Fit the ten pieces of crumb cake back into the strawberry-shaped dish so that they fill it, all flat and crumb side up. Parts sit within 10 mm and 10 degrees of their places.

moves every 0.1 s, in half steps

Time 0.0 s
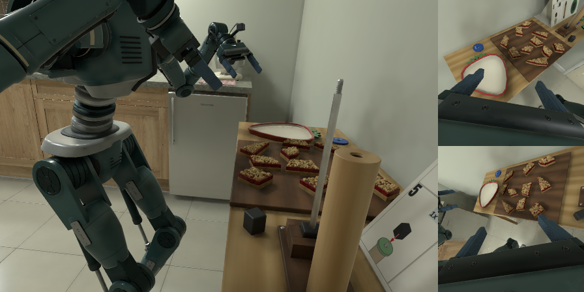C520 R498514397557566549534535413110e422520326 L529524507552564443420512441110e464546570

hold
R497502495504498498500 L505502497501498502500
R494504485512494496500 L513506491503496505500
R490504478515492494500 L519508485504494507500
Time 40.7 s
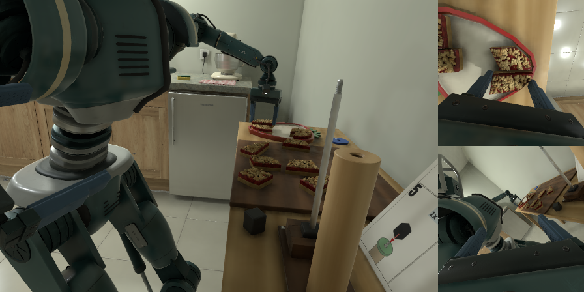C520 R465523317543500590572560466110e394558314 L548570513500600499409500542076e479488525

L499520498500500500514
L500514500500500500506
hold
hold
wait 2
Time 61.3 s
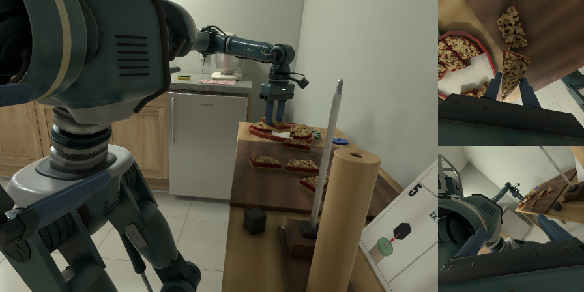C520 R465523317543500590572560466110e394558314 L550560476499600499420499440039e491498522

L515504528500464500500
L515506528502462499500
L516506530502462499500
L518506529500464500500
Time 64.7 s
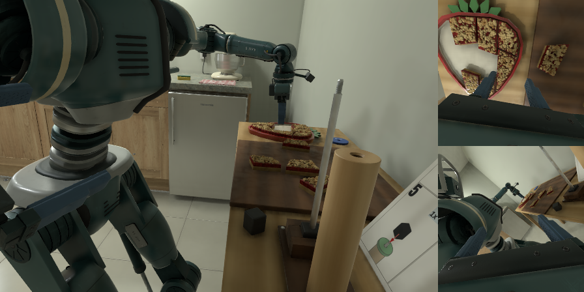C520 R465523317543500590572560466110e394558314 L559559484511599502472506404065e490497523

L500496416502494465500
L500500402498494467500
L499500396496494471500
L500502394491492480500
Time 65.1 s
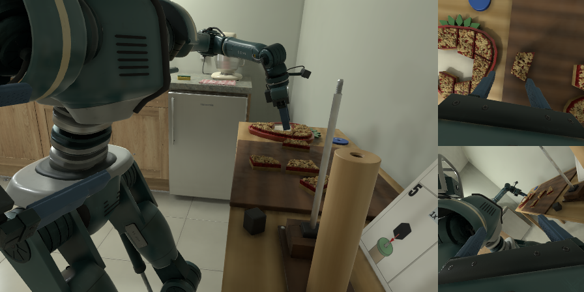C520 R465523317543500590572560466110e394558314 L559558464535594503479511403065e494500521

L500502394486492487500e564538468
L500500394486494494500
L501498395487496498500
L498504394488494499500
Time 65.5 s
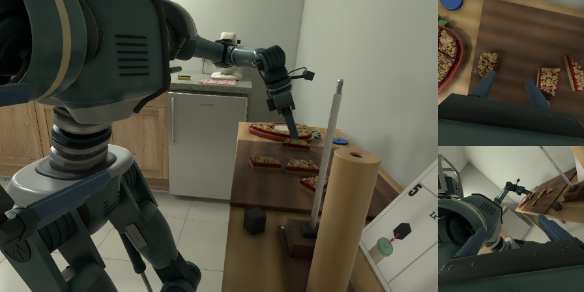C520 R465523317543500590572560466110e394558314 L559558441540591497484503401065e509510513

L499506396491492500500
L498510408495494498500
L500512423498494496500
L498514445
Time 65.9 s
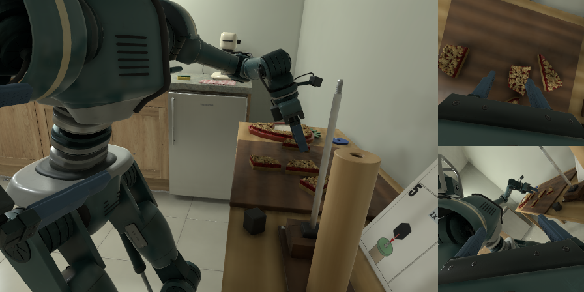C520 R465523317543500590572560466110e394558314 L558560421542591495490499401065e523520498

L498514462501498497500
L500510482
hold
hold
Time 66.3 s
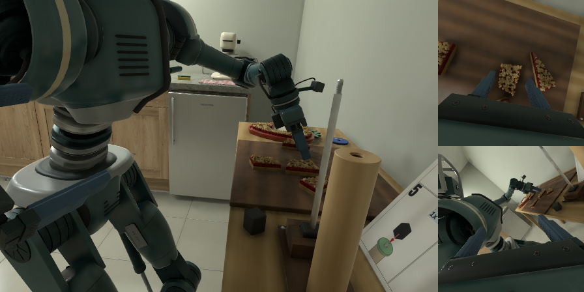C520 R465523317543500590572560466110e394558314 L558562416543590496491500400065e526522492

L500500500
L500502500
L499518503
L498534505
L500544504
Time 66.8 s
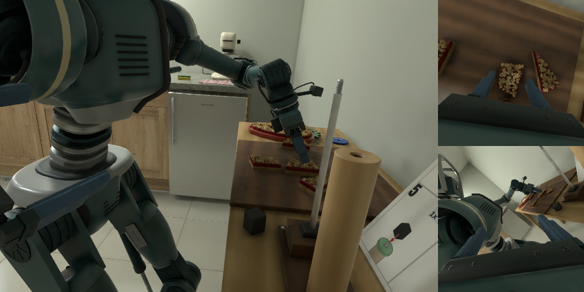C520 R465523317543500590572560466110e394558314 L558566416543590496491500400065e525524493

L500542500
L499528498
hold
hold
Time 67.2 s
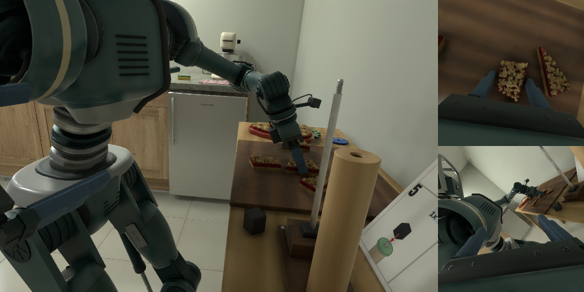C520 R465523317543500590572560466110e394558314 L558572416543590496491500400065e524526493

L501500502499500498495
hold
L500500500500500500495
L499498498500500500495
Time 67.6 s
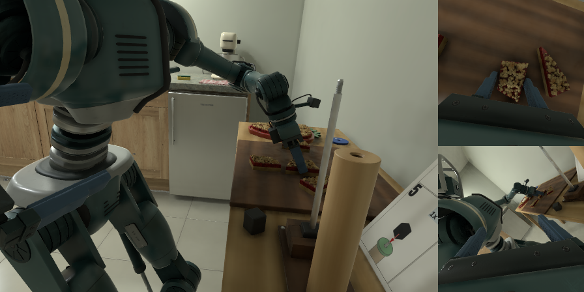C520 R465523317543500590572560466110e394558314 L558572416543590495491499400058e524526494

L500498500500500500495
L500500500500500500495
L500500500500500500495
hold
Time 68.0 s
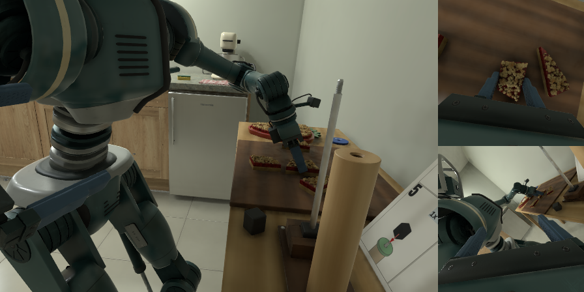C520 R465523317543500590572560466110e394558314 L558572416543590495491499400051e524526494

L500498500500500500495
L500486500
L500470500e509482500
L500460500
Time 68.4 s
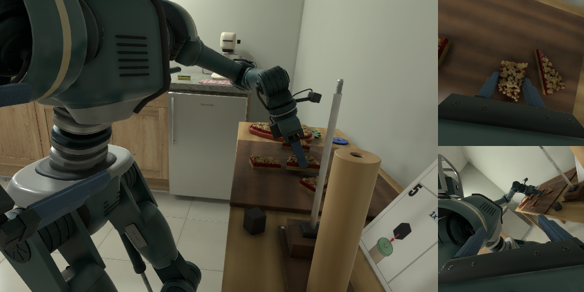C520 R465523317543500590572560466110e394558314 L558568416543590495491499400051e525524494

L500460500
L500474500
hold
hold
hold
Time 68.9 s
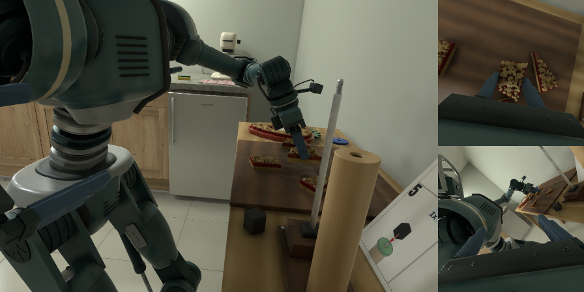C520 R465523317543500590572560466110e394558314 L558563416543590495491499400051e526522493

L502498512
L503496530
L506492554
L507490573
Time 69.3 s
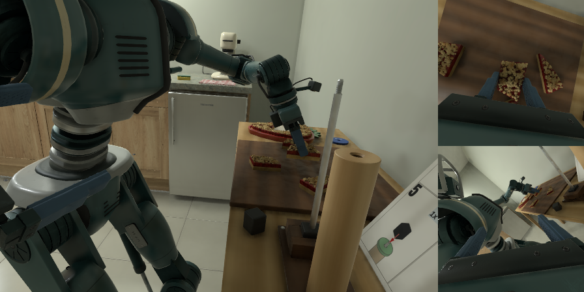C520 R465523317543500590572560466110e394558314 L559562423543590495491499400051e522520499

L509490593
L511490605
L512492612
L512494612
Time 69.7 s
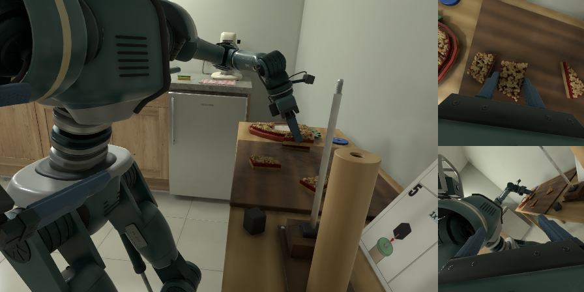C520 R465523317543500590572560466110e394558314 L561560444543590495491499400051e506509515

L510496612
L510496612
L512498612
L512502612
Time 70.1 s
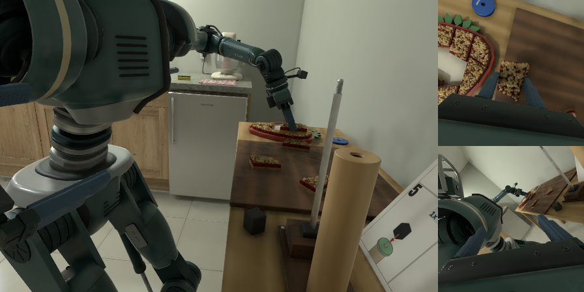C520 R465523317543500590572560466110e394559314 L564560468543590495491499400051e488496524

L510504612
L510506612
L510508612e463480504
L510510608
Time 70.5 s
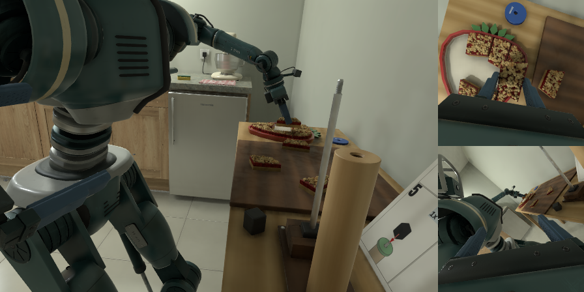C520 R465523317543500590572560466110e394558314 L566561492543590495491499400051e477488525

L509510597
L508510582
L507508560
L504506541
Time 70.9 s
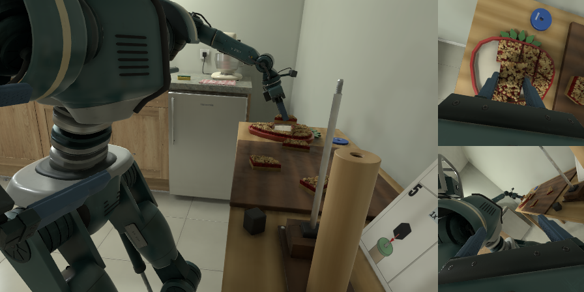C520 R465523317543500590572560466110e394558314 L568563510544590495491499400051e475487525

L501504520
hold
hold
L500506500
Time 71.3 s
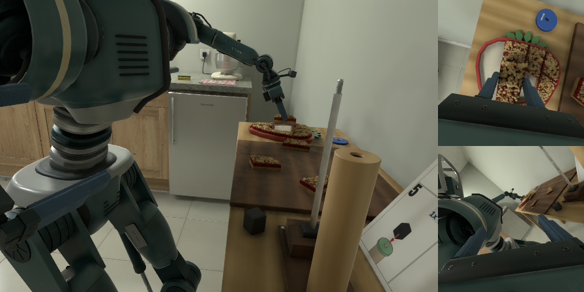C520 R465523317543500590572560466110e394558314 L569564513544590495491499400051e475487525

L500514500
L500520500
L500522500
L500522500
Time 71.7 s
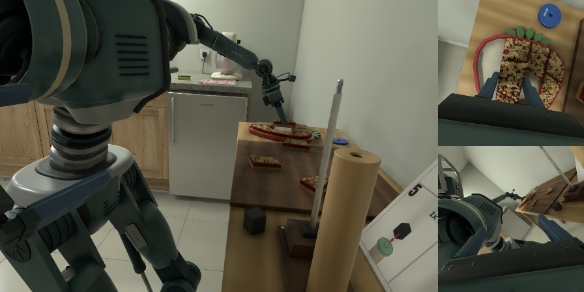C520 R465523317543500590572560466110e394558314 L569569513544590495491499400051e476488525

L500520500
L500522500
L500522500500502500515
L498514501501502502506
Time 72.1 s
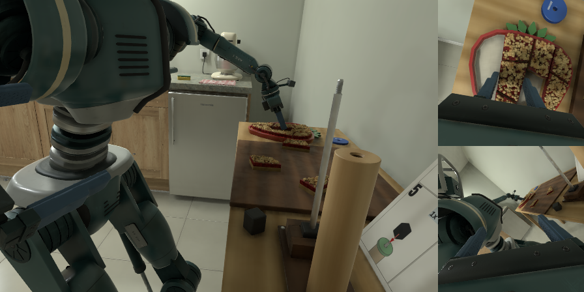C520 R465523317543500590572560466110e394558314 L569573513543590495490499400057e478489525

hold
hold
hold
hold
L500480500
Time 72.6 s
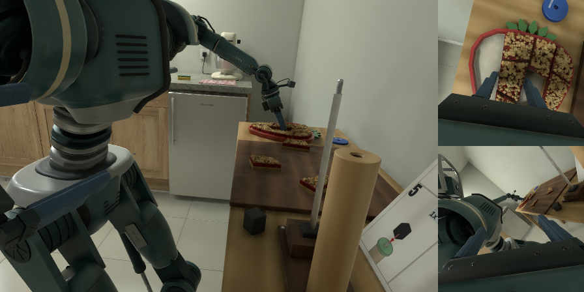C520 R465523317543500590572560466110e394558314 L568573513543590495490499401057e478489525

L501458497
L499446494
L494448489503502501519
L492458481508506502500
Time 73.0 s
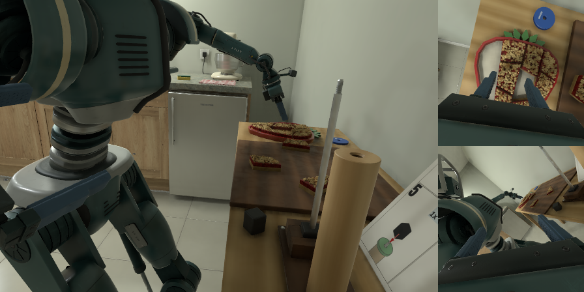C520 R465523317543500590572560466110e394558314 L568562511543590496489501401065e475486525

L489472472514508504500
L485486456518512504500
L481496447520516503500
L476500438520518503500e509510500
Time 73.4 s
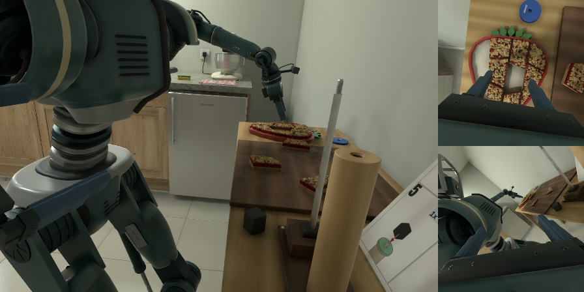C520 R465523317543500590572560466110e394558314 L564559502540591504479514403076e475485525

L476500434520520503500
L478500433519520501500
L476502434517522502500
L475502432514522501500
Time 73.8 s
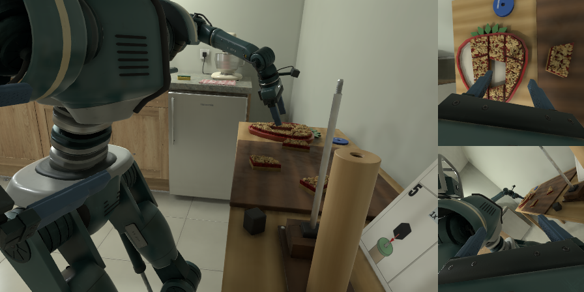C520 R465523317543500590572560466110e394558314 L559559487540591510463527411076e478488525

L475500432512522498500
L475500432511522499500
L475502432507524501500
L475502432504524500500
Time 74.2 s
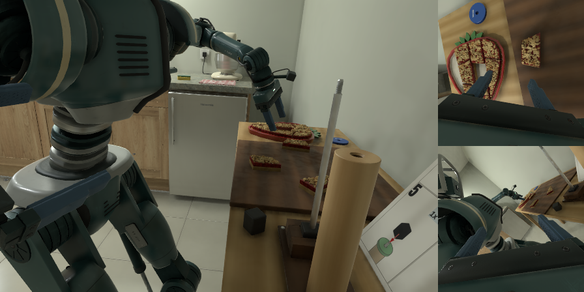C520 R465523317543500590572560466110e394558314 L554559474543590510451533419076e483492524

L476500434503524501500
L486500435502524504500
L496502434503524505500
L496502432502524508500
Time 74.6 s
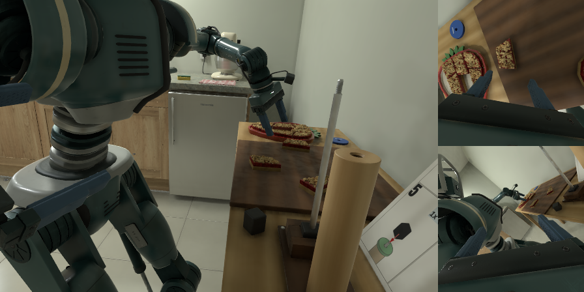C520 R465523317543500590572560466110e394558314 L550559458542591504435533432076e491498523

L490500430501524511500
L481500431500526513500
L474502430500526518500
L462502429502524521500
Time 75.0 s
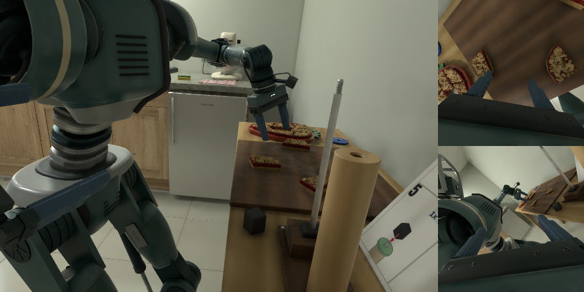C520 R465523317543500590572560466110e394558314 L546559445534594498422527444076e503508517

L457500432503524523500e562532455
L455502433502524526500e561532449
L461504435504524529500e564534441
L469510442506522528500
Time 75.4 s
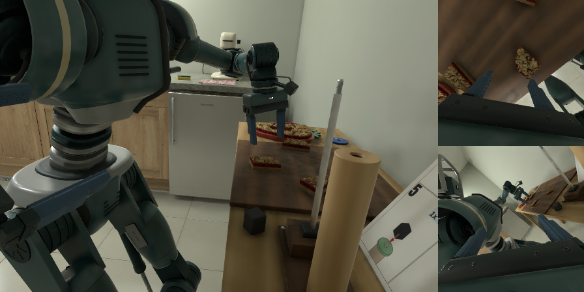C520 R465523317543500590572560466110e394558314 L536560429512599497408510462076e516516506

L478514450506518524500
L486516465505514518500
L490514478504510512500
L495508487501504506500
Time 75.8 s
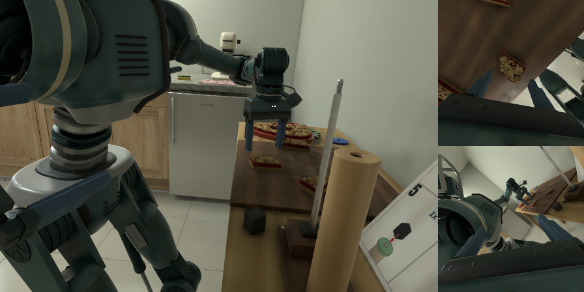C520 R465523317543500590572560466110e394558314 L533563422500600500404500471076e524521496

hold
hold
hold
L500520504
L499538507500498500500
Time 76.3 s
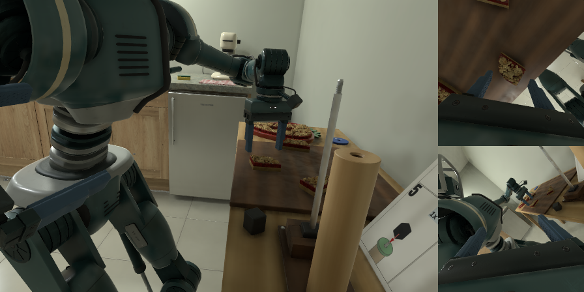C520 R465523317543500590572560466110e394558314 L533565422499600500404499471076e524521496

L499542507
L499534503
L500520500
L500508500
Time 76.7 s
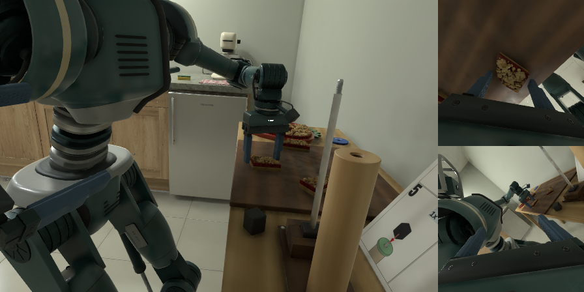C520 R465523317543500590572560466110e394558314 L533572423499600500404499470076e522524497

hold
L500500500500500500495
hold
L500500500500500500495
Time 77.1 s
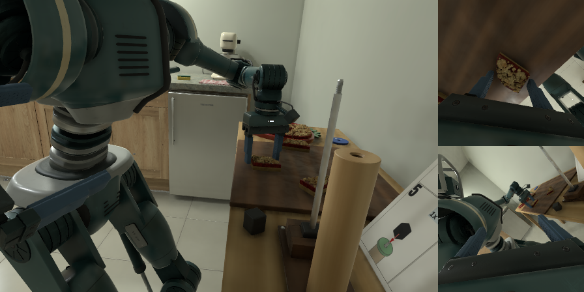C520 R465523317543500590572560466110e394558314 L533572423499600500404499470072e522524497

L500500500500500500495
hold
L500500500500500500495
hold
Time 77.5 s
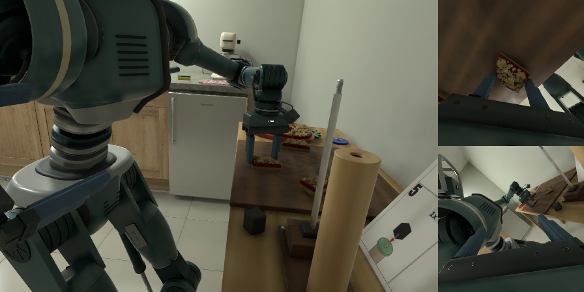C520 R465523317543500590572560466110e394558314 L533572423499600500404499470062e522524497

L500500500500500500495
hold
L500500500500500500495
L500496500
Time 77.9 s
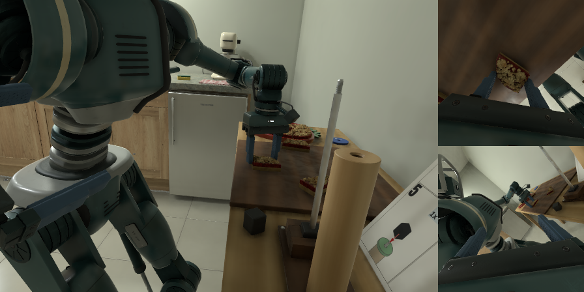C520 R465523317543500590572560466110e394558314 L533572423499600500404499470061e522524497

L500484500
L502470499
L500462500
L499462498
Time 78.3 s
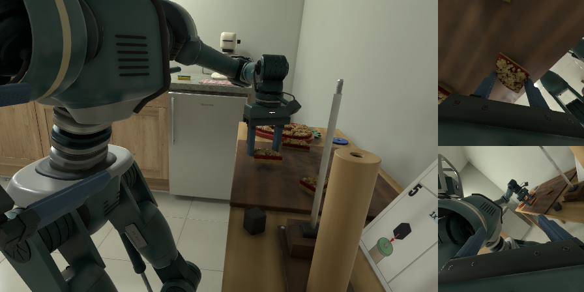C520 R465523317543500590572560466110e394558314 L533565423499600500405499470061e523522497

L500474500
hold
hold
hold
L507498512
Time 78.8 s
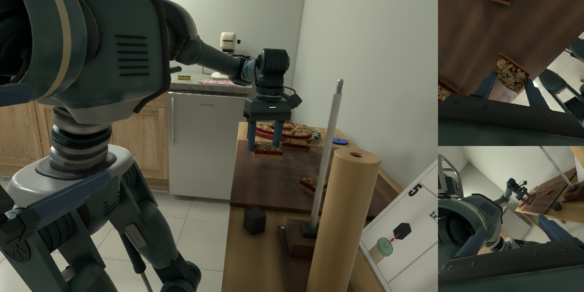C520 R465523317543500590572560466110e394558314 L533563423499600500404499471061e523521497

L512496527
L520494546
L527492563
L533492580500498500500
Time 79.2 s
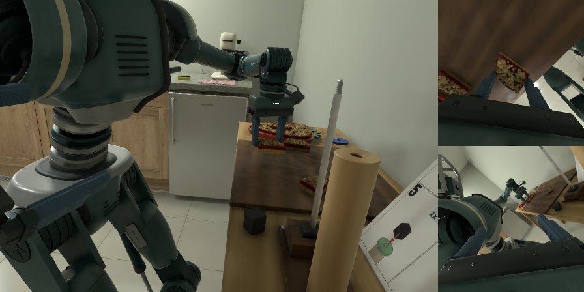C520 R465523317543500590572560466110e394558314 L537562430499600500404499471061e518517504

L540490592
L541492598
L544492599
L543494597502498499500
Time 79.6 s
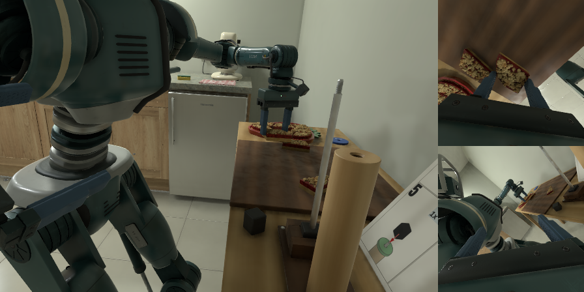C520 R465523317543500590572560466110e394558314 L545561450499600499405499470061e505508516

L543496597
L541496598
L541498598500498500500
L543500597
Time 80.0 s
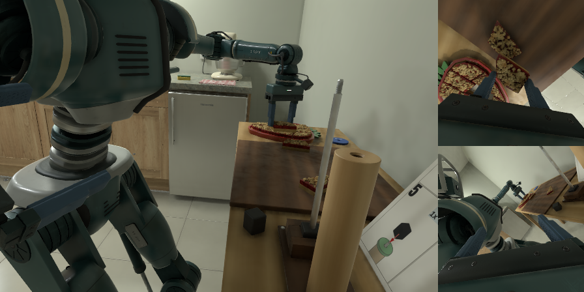C520 R465523317543500590572560466110e394558314 L556560474499600499405499468061e497502520

L543502597
L543502597
L543502597
L540504596500498500500
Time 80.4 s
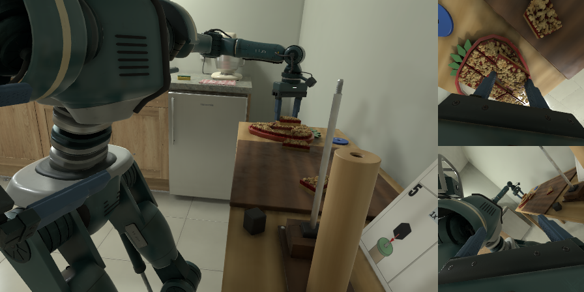C520 R465523317543500590572560466110e394558314 L565561495499600499405499468061e495501521

L540508596
L542510596502498499500
L541510594
L538508584
